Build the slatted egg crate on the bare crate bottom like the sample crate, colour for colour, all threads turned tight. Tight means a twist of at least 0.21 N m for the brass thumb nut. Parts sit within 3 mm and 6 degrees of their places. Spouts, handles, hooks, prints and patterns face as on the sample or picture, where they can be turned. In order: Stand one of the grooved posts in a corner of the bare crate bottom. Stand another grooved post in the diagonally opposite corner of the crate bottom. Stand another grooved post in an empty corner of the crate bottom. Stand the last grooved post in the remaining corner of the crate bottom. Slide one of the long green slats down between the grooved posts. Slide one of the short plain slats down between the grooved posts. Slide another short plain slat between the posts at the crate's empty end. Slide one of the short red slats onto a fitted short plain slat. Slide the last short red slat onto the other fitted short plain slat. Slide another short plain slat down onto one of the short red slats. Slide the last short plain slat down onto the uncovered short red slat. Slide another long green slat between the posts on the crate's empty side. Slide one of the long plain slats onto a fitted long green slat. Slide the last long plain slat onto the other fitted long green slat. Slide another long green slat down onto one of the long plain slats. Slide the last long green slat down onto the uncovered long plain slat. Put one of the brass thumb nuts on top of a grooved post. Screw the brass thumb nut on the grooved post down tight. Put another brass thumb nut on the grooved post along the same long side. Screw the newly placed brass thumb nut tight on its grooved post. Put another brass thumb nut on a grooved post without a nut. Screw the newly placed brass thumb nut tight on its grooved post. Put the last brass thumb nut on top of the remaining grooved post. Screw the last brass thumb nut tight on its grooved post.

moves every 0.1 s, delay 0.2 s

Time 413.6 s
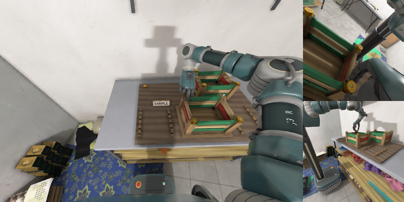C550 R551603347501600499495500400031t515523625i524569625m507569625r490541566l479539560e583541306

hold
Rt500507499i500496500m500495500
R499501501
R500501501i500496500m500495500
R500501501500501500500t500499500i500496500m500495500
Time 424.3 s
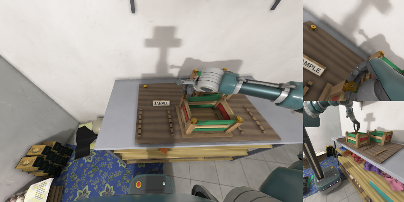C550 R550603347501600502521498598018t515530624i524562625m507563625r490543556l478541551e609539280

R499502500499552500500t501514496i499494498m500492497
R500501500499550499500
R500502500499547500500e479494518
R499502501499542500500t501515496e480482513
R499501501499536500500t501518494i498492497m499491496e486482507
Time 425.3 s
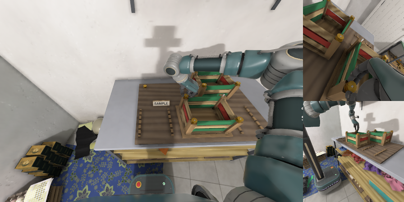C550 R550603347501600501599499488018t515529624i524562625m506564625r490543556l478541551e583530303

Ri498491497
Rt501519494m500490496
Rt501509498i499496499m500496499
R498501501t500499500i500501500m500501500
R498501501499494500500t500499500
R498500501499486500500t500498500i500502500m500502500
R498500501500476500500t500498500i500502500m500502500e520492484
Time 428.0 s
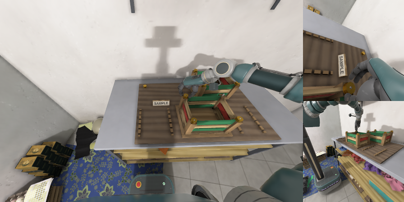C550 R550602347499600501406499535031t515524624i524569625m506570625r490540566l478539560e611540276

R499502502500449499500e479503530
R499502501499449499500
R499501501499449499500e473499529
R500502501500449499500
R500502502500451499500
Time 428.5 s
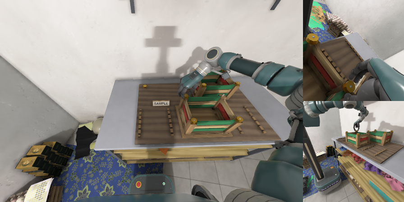C550 R550603347500600499415499447031t515524624i524569625m506570625r490540566l478539560e597542295

R500503502500455499500e480496515
R499503502501461498500
R499502501501467498500
R499502501500474499500
R500501502500482500500
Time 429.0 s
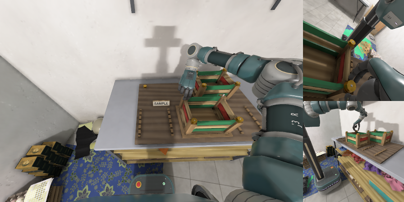C550 R550603347501600500481500402031t515524624i524569625m506570625r490540566l478539560e584541305

R499502502500490500500
R499502501500497499500
hold
hold
R499501501t500503500i500497500m500497500
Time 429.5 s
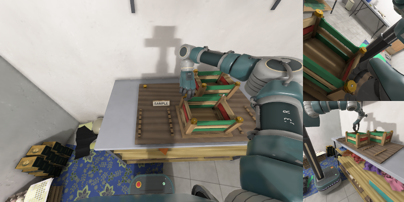C550 R550603347501600500504500400031t515524624i524569625m506570625r490540566l478539560e582541306

Rt500505500i500495500m500495500
R499501501t500505500i500495500m500495500
R499501501500501500500t500505500i500495500m500495500
R499501501500507500500t500501500i500499500m500499500
R499501501500514500500t501509498i499496499m500497499r500500499l501500499e514498491
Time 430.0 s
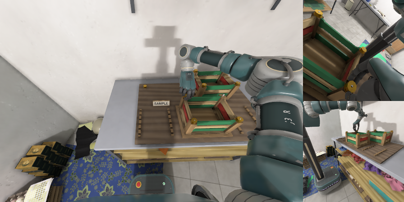C550 R550603347502600500503500400022t515528625i524565626m506565625r490540566l478539560e582541306

R500502501500522500500t502517494i499493497m500493496r500500497l501500497
R500501501500529500500t503523492i498490497m500490496
R499501501499536500500r500500497e526501481
R499501501499543500500t504522493i498490497m500489496r500500497l501500497
R499500501500548500500
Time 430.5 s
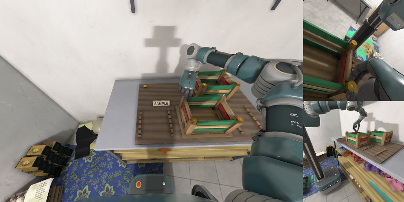C550 R551603347502600499459500409019t514530624i523563625m506564625r490540563l479539557e588541302

R499501501501551500500r500500497e542500460
R499501501501553501500r500500497l500500498
R498501501500553501500e539499453
R498500501500553501500
R498500501500552500500r499501498l500501498
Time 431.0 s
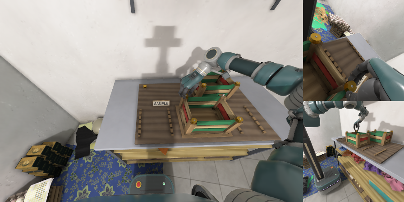C550 R550603347501600499402500479018t514530624i523563625m507564625r491540559l479539553e605541286

R498500501501547501500t503518494i499491497m499490496e524497458
R498500502501542501500t503516495i499492498m499491496
R498500502500539500500t503515496i499493498m499492497r500501499l500501499
R498500503500537500500r500502499
R498500503500536500500
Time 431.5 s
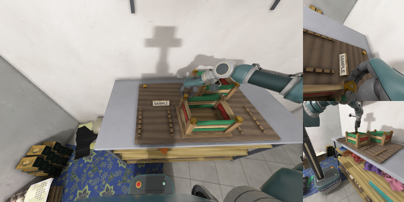C550 R550603347500600501419500559019t515530624i524563625m506564625r490541557l479540551e614539271

R499500502500536500500t503517495l500501500e509511483
R499500502500537500500t503519494i499492498m500492497r500501500
R500500503500538500500t503522493i499491497m500491496e504510494
R500501502500541500500t503520493
R500501502500546500500t503521493i498491497m499490496
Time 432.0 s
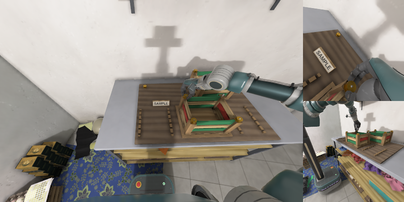C550 R550603347500600501474499596018t515529624i524562625m506563625r490543556l478542551e614540270

R499501501499550499500t503522492
R499501501499552499500t502520493m499491496e481492529
R499501501499553500500t502522492m500490495
R499501501499554500500e474495530
R499501501499553500500t502519494m500491496
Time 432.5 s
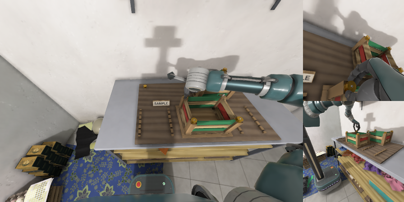C550 R550603347501600501560498580018t515530624i524563625m506564625r490543556l478542551e603537288

R499502501499551500500t502517495i498492498e478495520
R499502501499547500500t502516495m499491497e478483515
R499501501499540500500t502515496i499493498m499492497e483482509
R500501501500533500500e491488503
R500502501500525500500e496491500
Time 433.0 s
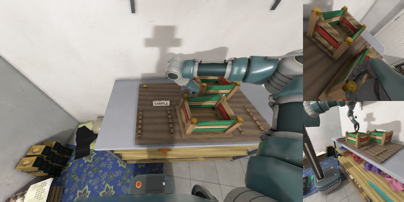C550 R550603347501600500600499504019t515530624i524563626m506564625r490543556l478542551e586532302

R499501501500516500500t502517495m500493497e501491497
R499501501499508500500t502520494i498492498m500492497
Rt502519494i498492497
R499502501500500500500
Rt502521493i498491497m500491496
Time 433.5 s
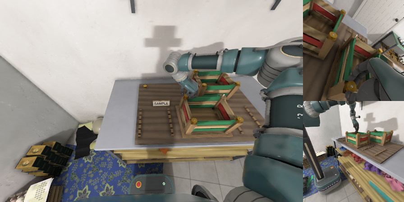C550 R550603347501600500597499477018t515529624i524562625m506563625r490543556l478542551e581529304

Rt503522492m500490496
Rt501514496i499494498m500494498
R499501501t500502500i500499500m500499500
R500501502500497500500t500499500i500501500m500501500
R499500502500490500500t500498500i500502500m500502500
R499500501500481500500t500499500i500502500m500502500
R499501501500472499500t500498500i500503500m500503500e520493484
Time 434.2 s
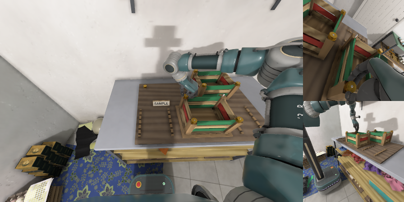C550 R551603347501600500598499480022t515527625i524564625m506564625r490543556l478542551e582529304

R499501501500464499500t500496500i500504500m500504500r500499502l500499502
R498501501500457500500i500504500r500497504l501498503
R499501501500453500500t500498500r500498506l501498506e538496467
R499501501500451499500r500499504l500500504
R498500501500451499500t500501500l500500503e549514455
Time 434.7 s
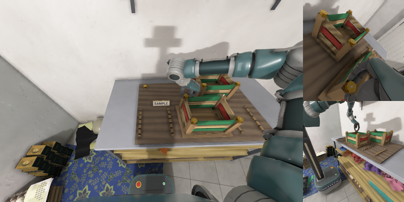C550 R550603347501600500591499542030t515523625i524569625m506569625r490541559l478540553e592526296

R499501502501451500500r500500502l500500502
R501501503501451500500
R500500503501451500500r500500502
R500500503501453500500r500500502l500500501e531514451
R499501503501458501500r500500502
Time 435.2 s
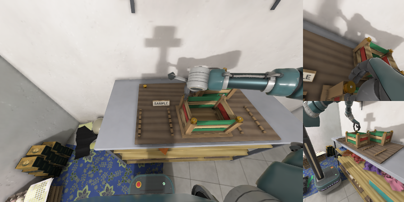C550 R550602348502600501521498598030t515524625i524569625m506569625r490540564l478540558e610533277

R499501503500462501500
R499502502499464500500
R499502502499466500500l501499501
R499502501500467500500e508517488
R499503500500468500500
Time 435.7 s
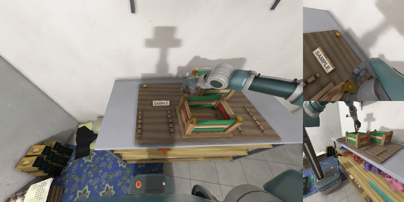C550 R550602348501600501449499586030t515524625i524569625m506569625r490540566l478540559e614536269

R500504500499470499500
R499502501499476499500
R498502501499482499500
R498502500500490499500
R499502500500496500500
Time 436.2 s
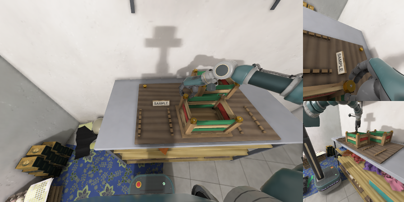C550 R551603347501600500413501550030t515524625i524569625m506569625r490540566l479539560e613540273

hold
hold
R497501502t500504500i500497500m500497500
R497502502t500510500i500492500m500492500
Rt500507500i500493500m500494500
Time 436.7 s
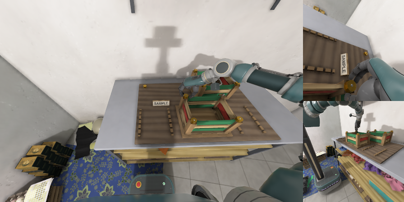C550 R551603347501600500410501544030t515524625i524569625m506569625r490540566l479539560e613540273

R499502501500502499500t501510497i499496499m500496498r500500499l500500499
R498501501500507500500t502523492i498491497m500492496r500500497l500500498
R498501501500513500500t504534485i497485494m500486493l500500497
R498500501500520500500t504534484i498484494m500485493r500500497
R497500502500526500500t505535484i497482493m499483492r500500497l501501497
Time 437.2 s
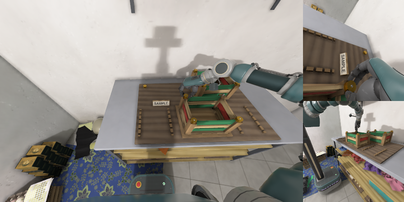C550 R550604347501600500414501551019t515530624i524564625m506564625r490540564l479539558e614540272

R498500502501531500500i497483494m499482492r500500497
R498500502501534500500r500500497l501501498
R498500503500537500500r500500497l500500498e506511489
R499500503499539500500
R499500502500539500500t508535484r499501498l500500498
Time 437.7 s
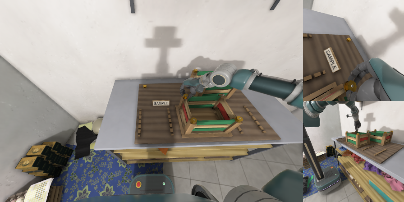C550 R550603347501600501451500587018t513531624i524563625m506564625r491540560l479540555e615540269

R499500502500535499500
R499501502499530499500
R499501502499523499500t511535484r500501499l500501499
R499501502499515499500
R499500502499508499500
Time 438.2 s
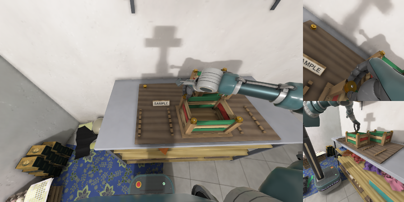C550 R550603347501600501512499599016t509532624i524562625m507564625r490541558l479540552e611541277

Rt514535484r500501499l500501499
hold
R499501502499500500500
Rt515535484r500501499
hold
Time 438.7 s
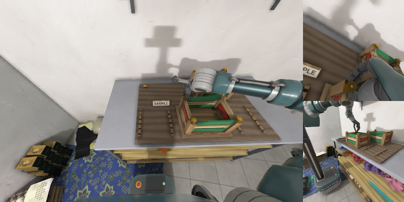C550 R550603347501600501521499598016t510532624i524562625m507563625r490542556l478542551e610540279

R499500502499503500500t516535483
R498500501499508500500
R498500502499515499500
R497500502499522499500
R498501502500525500500
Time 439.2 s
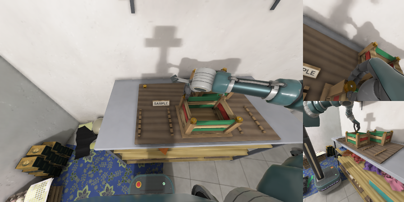C550 R550603347501600501529499596016t512532624i524563625m507563625r490543556l478542551e608540281

R498501502500525500500
R498500502499522500500t516535483i497483493m498483491e494495506
R498500503499518500500
R499500502499512500500t519535483m499483491
R498500502499506500500m501485493
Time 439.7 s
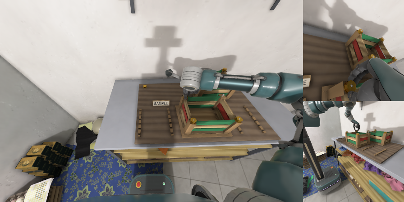C550 R550603347501600501564499577015t510532623i524562625m505563625r490543556l478542551e601538290

hold
hold
hold
R497501503499506499500t520535482m500484492
R497501503499510500500
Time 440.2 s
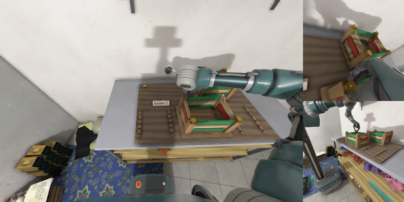C550 R550603347501600501570499572015t511532624i524563625m506562625r490543556l478542551e600538291

R497501503499511500500
R497501504500510500500
R497501504500507500500
hold
hold
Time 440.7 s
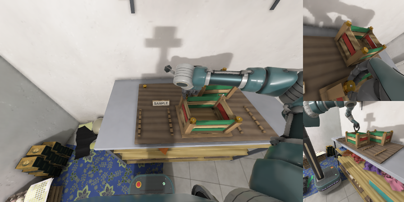C550 R550603347502600501579498561016t510532624i525563625m507563625r490543556l478542551e597539295

Rt514528489i497486495m499487494
Rt506510498i499495499m499495498
Rt500499500i500501500m500501500
R497501503t501499500i500502500m500502500
Rt502498500i500503500m501503500
Rt503499500i500503500m500502500
